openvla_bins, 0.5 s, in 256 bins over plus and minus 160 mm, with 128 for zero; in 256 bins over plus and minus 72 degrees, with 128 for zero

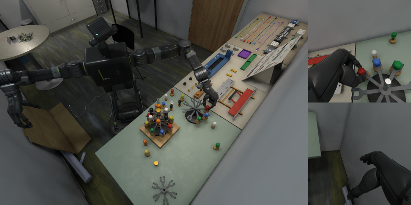R -636 72 787, 26 58 78, 5 80 -60, 96, tips 15 -12 123, 21 106 124, 4 106 125, -13 107 122, -28 104 102. L 353 26 973, -9 79 61, -90 -33 30, 9, tips 15 -30 124, 15 -62 125, 6 -45 62, -10 -43 56, -22 -42 51. Base. Camera 913, -6 -60 -80

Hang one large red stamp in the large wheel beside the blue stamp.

128 128 128 128 128 128 255 128 128 128 128 128 128 128 128 128 128 128 128 128 128 128 128 129 129 128 128 128 33 127 138 130 127 118 130 128 128 128 128 128 128 128 128 128 128 128 128
